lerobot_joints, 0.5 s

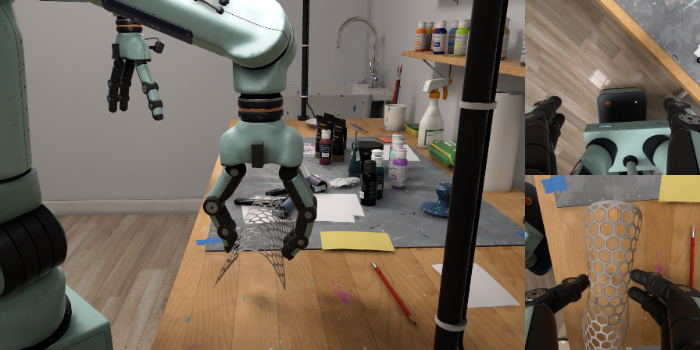R joints 76 -17 30 113 -28 79 -14, 305 -518 83, 1 -1 -100, 62 -79 1, 61, tips 0 -47 176, 15 36 177, -15 36 178. L joints -41 14 -8 89 -49 107 92, 460 74 194, 0 0 -100, 0 -100 0, 152, tips 0 92 177, 15 -91 178, -15 -91 178. Torso joints 236. Camera -135 -957 370, 67 68 -29, 71 -71 -1
{"right_j1.pos": 75.5, "right_j2.pos": -17.2, "right_j3.pos": 30.5, "right_j4.pos": 113.0, "right_j5.pos": -28.4, "right_j6.pos": 78.9, "right_j7.pos": -14.0, "right_grip.pos": 40, "right_thumb_x.pos": 0.0, "right_thumb_y.pos": -46.9, "right_thumb_z.pos": 176.3, "right_index_x.pos": 15.2, "right_index_y.pos": 36.5, "right_index_z.pos": 177.4, "right_middle_x.pos": -15.2, "right_middle_y.pos": 36.5, "right_middle_z.pos": 177.5, "left_j1.pos": -41.4, "left_j2.pos": 14.5, "left_j3.pos": -7.7, "left_j4.pos": 89.1, "left_j5.pos": -48.6, "left_j6.pos": 106.7, "left_j7.pos": 91.7, "left_grip.pos": 100, "left_thumb_x.pos": 0.0, "left_thumb_y.pos": 92.0, "left_thumb_z.pos": 176.6, "left_index_x.pos": 15.2, "left_index_y.pos": -90.6, "left_index_z.pos": 178.0, "left_middle_x.pos": -15.2, "left_middle_y.pos": -90.6, "left_middle_z.pos": 178.0, "t1.pos": 236.1}

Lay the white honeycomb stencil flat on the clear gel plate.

{"right_j1.pos": 73.7, "right_j2.pos": -13.9, "right_j3.pos": 47.1, "right_j4.pos": 106.8, "right_j5.pos": -32.3, "right_j6.pos": 86.1, "right_j7.pos": 4.1, "right_grip.pos": 39, "right_thumb_x.pos": 0.0, "right_thumb_y.pos": -46.7, "right_thumb_z.pos": 176.2, "right_index_x.pos": 15.2, "right_index_y.pos": 36.5, "right_index_z.pos": 177.5, "right_middle_x.pos": -15.2, "right_middle_y.pos": 36.6, "right_middle_z.pos": 177.6, "left_j1.pos": -41.4, "left_j2.pos": 14.4, "left_j3.pos": -7.7, "left_j4.pos": 89.1, "left_j5.pos": -48.6, "left_j6.pos": 106.8, "left_j7.pos": 91.7, "left_grip.pos": 100, "left_thumb_x.pos": 0.0, "left_thumb_y.pos": 92.1, "left_thumb_z.pos": 176.5, "left_index_x.pos": 15.2, "left_index_y.pos": -90.6, "left_index_z.pos": 178.0, "left_middle_x.pos": -15.2, "left_middle_y.pos": -90.7, "left_middle_z.pos": 178.0, "t1.pos": 236.0}
